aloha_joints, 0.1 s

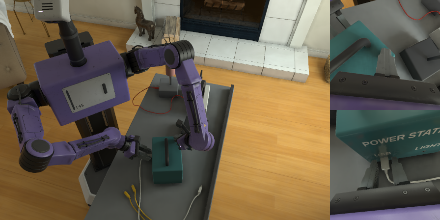R joints 94 5 53 117 5 47 80, 331 145 42, 30 64 -71, 90 -43 0, 31. L joints 131 16 3 96 20 -96 40, 375 279 138, -69 -13 -71, -19 98 1, 0. Torso joints 743. Base. Camera 984 -71 1140, -59 29 -75, 46 89 -2
[2.284, 0.279, 0.052, 1.672, 0.354, -1.674, 0.702, 0.00, 1.637, 0.088, 0.933, 2.048, 0.083, 0.817, 1.393, 0.33, 0.743, 0.000, 0.000, 0.000]

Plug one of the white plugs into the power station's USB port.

[2.349, 0.281, 0.023, 1.681, 0.406, -1.703, 0.768, 0.00, 1.701, 0.175, 0.954, 2.143, 0.144, 0.804, 1.403, 0.33, 0.743, 0.000, 0.000, 0.000]
